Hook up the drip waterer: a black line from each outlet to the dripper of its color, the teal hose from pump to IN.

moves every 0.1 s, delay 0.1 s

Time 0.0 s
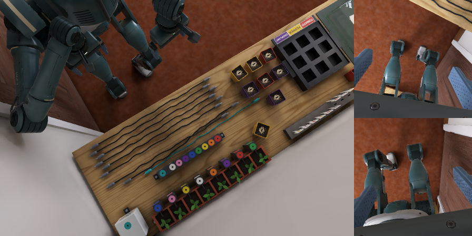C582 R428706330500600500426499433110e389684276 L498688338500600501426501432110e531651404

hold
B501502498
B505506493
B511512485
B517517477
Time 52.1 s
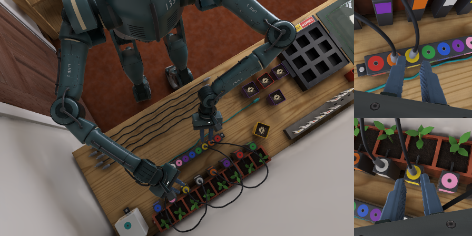C582 R506731216554577465445500417022e419684281 L535743264507576436401500489022e588678342

R468460517504494507500 L500464529509506500500
R471468514506492511500 L501473523513509500500
R474475511508490513500 L501480518515511500500
R475479510508488514500 L502483515516511500500
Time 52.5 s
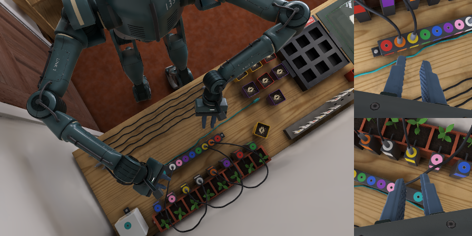C582 R493715223547584474452499412022e408674283 L536729275501585447400501499022e592666349

R474482510507488515508 L502485516516511499508
R472485509506488515500 L503485516516511498500
R471488508506488516500 L504486517516512498500
R470493506505489516500 L505488518515512497500
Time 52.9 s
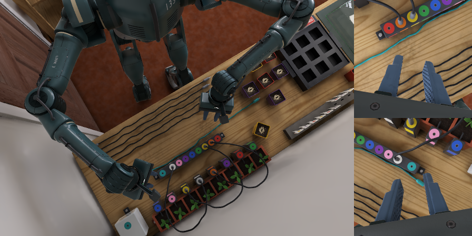C582 R481708227531594489469500405030e410668283 L537722282495595469401500516030e593661352

R469497505504489516500e505489502 L508492519515511496500
R467501505503489516500e502489502 L510495519515511495500
R467504505503489516500e501494501 L511499519515511495500
R468508504502489516500 L512504518515511494500
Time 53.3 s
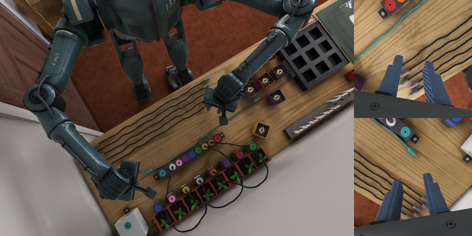C582 R468707229509600498485499401030e412663284 L540719290497600491405500532030e592659352

R469511504501489516500 L513507518515511494500
R470514504501488517500 L512509518514512493500
R472516504500488517500 L511511517514512492500
R474519504499489516500 L510514515514511491500
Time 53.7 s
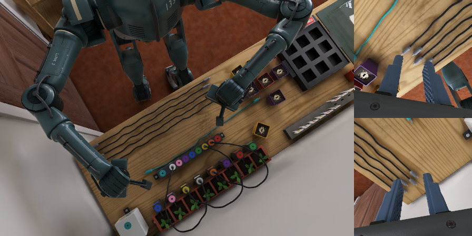C582 R455712231485599499503500400030e411663284 L545721298507599512412500548030e590660349

R474521503499489516500 L510516514513511491500
R476523503498489516500 L509517513513511491500e490502488
R478524503497489516500 L508518513512511491500
R479525503496489516500e494503501 L507519512512511490500
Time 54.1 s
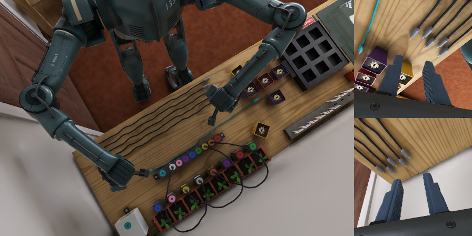C582 R444721232463593492519499402030e408665284 L549728304523593529421500562030e586661344

R479525503496489515500e495502501 L507520511511511489500
R481525503496489515500e496505500 L507520509511511489500
R482527503495489515500 L506520508511511489500
R484529502494488515500 L504521507510511488500
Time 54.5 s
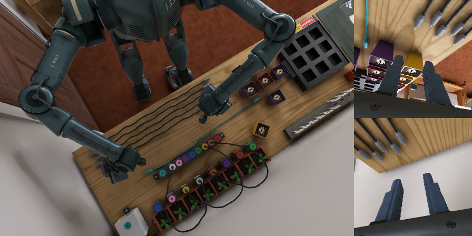C582 R436732234445581479535500406030e405667284 L552736308542582539433500574030e581664338

R485530501493489514500 L504523507509511487500
R487532501494491512500 L503524505508510489500
R490534502495492509500 L503526504506509491500
R494530501497495505500 L502524503504506494500
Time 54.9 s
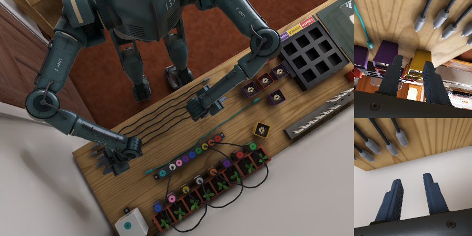C582 R429745234435567463549500413030e406672283 L554746311561568541445500583030e573671331

R497521500499498502500 L501519502
R499511500e504503499 L500512500500500499500
R500504501 Le496500498
hold
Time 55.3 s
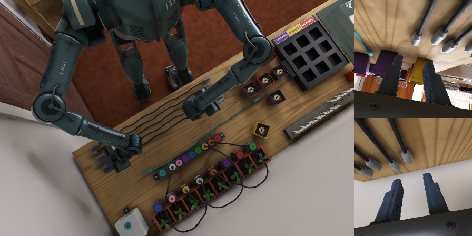C582 R428753234434564460552500415030e407677283 L554753311565564540448500585030e569677328

hold
R500507499500500500489e498508500 L501507499500501501489
R500514499e499517499 L502514498
R500518500e501517499 L501517498
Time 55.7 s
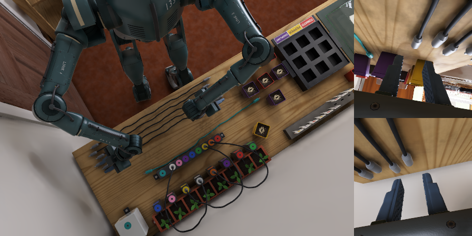C582 R428755234434564460552500415024e407678282 L555755311565565540448500586024e568676327

R500516500500501499500 L501516499
R500512500 L501512500
R500509500500500500500 L500509500
R500507500 L500507500
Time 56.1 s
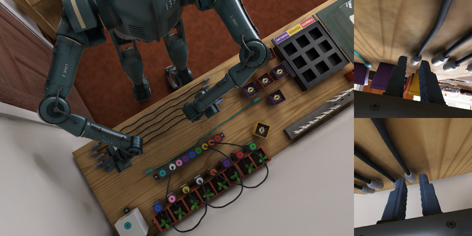C582 R428761234434564461551500414019e408683282 L555761311565565540448500586019e567680327

R501504500 L500504499
hold
hold
R500502500500500499481 L500501500500500500481
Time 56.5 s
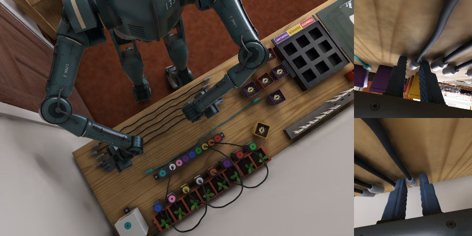C582 R428762234434564460551500414019e409684282 L555762311565564540448500586019e567682326

hold
hold
R501502498
hold
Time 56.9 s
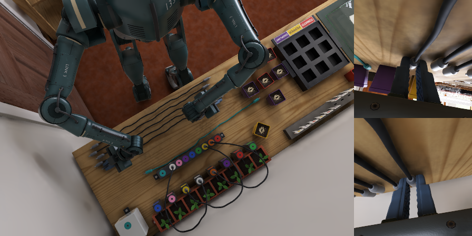C582 R428762235434564460551499414011e408684282 L555762311566564539448500586011e567682326

hold
hold
R504490501502501497500 L498490497498499503500
R508477502504503494500 L496478495496497507500
R512467503506505489500 L496469492494494510500
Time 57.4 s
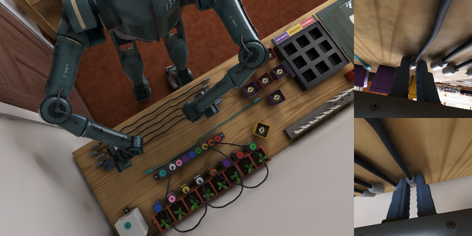C582 R429761235435565461551500414011e408684282 L555761310565566539448500585011e568681327

R514466503508507486500 L497469490492493512500
R516466502508508485500 L498469487491493513500
R518469502507508485500e495484503 L499471487490493513500e520480517
R520470502507508484500 L500472486490492513500e519481518
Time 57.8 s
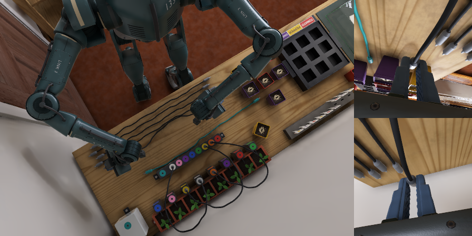C582 R434747236446580474543500410011e403677284 L553748306549579536440500580011e576672333

R521471501507508484500 L500473485490492513500
R522472501506508483500 L501473483489492513500
R523474501505508483500 L501475483489492512500
R523475501505508484500 L502476482488493511500
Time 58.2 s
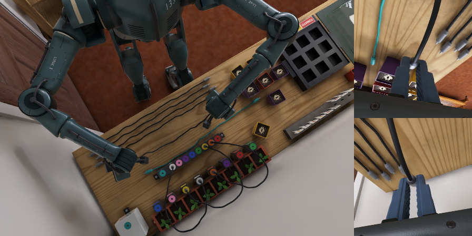C582 R443734236464593488532500405011e402672284 L553736300528592527431500573011e584665341

R523476501504507484500 L502476481488493511500
R524477501504507483500 L503477481488492511500
R525478500503508482500 L503478481488492511500
R526479500503508483500 L503478480487493510500
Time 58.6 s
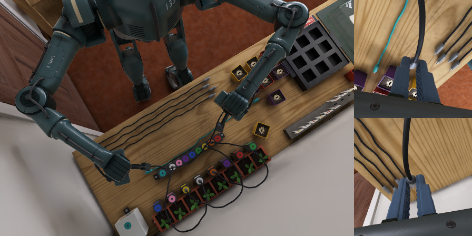C582 R453724237487599497521500402011e402670285 L554726292510599513424500565011e590663347

R525479501503508483500 L503479480487493510500e509496514
R526480502502508482500e496497502 L503480480486492510500
R525481502501508483500 L503481480486492509500
R526482502500508483500 L503481480486492508500
